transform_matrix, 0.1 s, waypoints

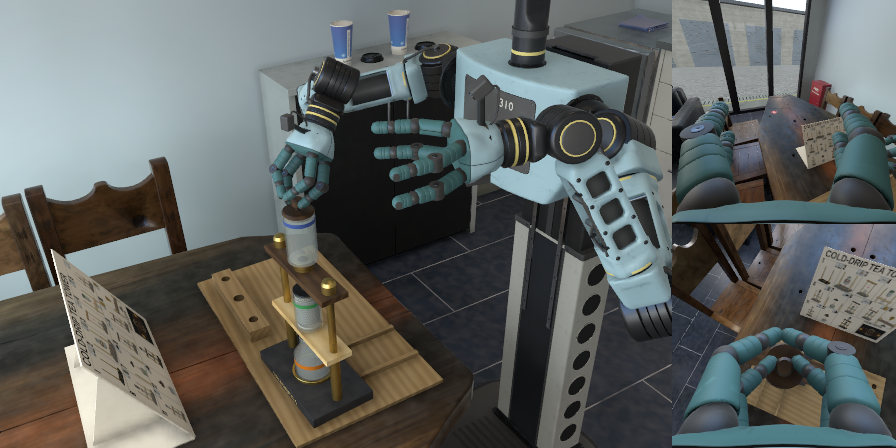R 530 -48 455, 59 24 -77, 38 -93 0, 0, tips 19 -9 128, 19 5 126, -19 16 130, -19 -15 130. L 518 271 645, 93 -37 -7, -37 -93 2, 112, tips 19 66 131, 19 -66 131, -19 -66 131, -19 66 131. Base. Camera 900 886 992, -38 -77 -51, -88 47 -6
right matrix: 0.713 0.377 0.591 0.530 0.291 -0.926 0.239 -0.048 0.638 0.001 -0.770 0.455; gripper: 0.000; thumb: 0.019 -0.009 0.128; index: 0.019 0.005 0.126; middle: -0.019 0.016 0.130; ring: -0.019 -0.015 0.130
left matrix: 0.074 -0.369 0.926 0.518 -0.003 -0.929 -0.370 0.271 0.997 0.025 -0.070 0.645; gripper: 0.112; thumb: 0.019 0.066 0.131; index: 0.019 -0.066 0.131; middle: -0.019 -0.066 0.131; ring: -0.019 0.066 0.131
base: 0.000 0.000 0.000

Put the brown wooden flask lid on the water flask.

right matrix: 0.713 0.377 0.591 0.529 0.291 -0.926 0.240 -0.048 0.638 0.001 -0.770 0.453; gripper: 0.005; thumb: 0.019 -0.010 0.128; index: 0.019 0.006 0.127; middle: -0.019 0.005 0.126; ring: -0.019 -0.005 0.126
left matrix: 0.075 -0.381 0.921 0.518 -0.003 -0.924 -0.382 0.271 0.997 0.025 -0.071 0.645
base: 0.000 0.001 0.000
